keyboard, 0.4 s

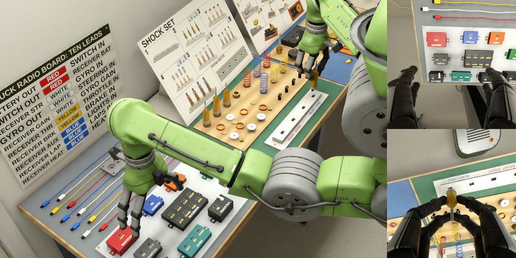R 293 808 1073, -1 100 0, -75 -1 -66, 14, tips 18 -14 146, 18 16 146, -18 7 142, -18 -5 143. L -155 758 565, 0 100 0, 61 0 79, 126, tips 18 74 147, 18 -74 147, -18 -74 147, -18 74 147. Base. Camera 910, -6 69 72, 100 8 0

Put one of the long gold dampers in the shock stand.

R> d2 f8 x14
